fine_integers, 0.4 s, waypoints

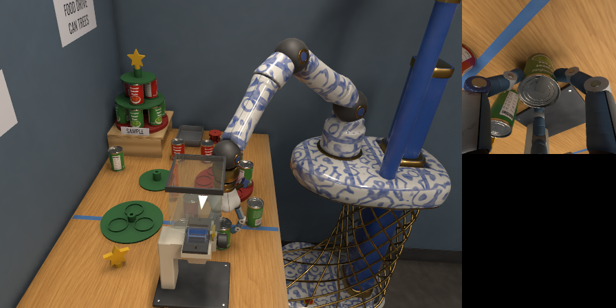R 461 339 72, 1 0 -100, -35 94 -1, 47, tips 0 -32 146, 27 16 146, -27 16 146. Base. Camera 447 1103 797, 0 -85 -53, -100 -3 5
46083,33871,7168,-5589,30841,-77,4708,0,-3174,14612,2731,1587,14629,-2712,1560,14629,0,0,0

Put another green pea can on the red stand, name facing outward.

45617,32855,9168,-4375,31039,-85,3208,0,-1853,14156,1031,574,13914,-1018,590,13921,-6,16,1
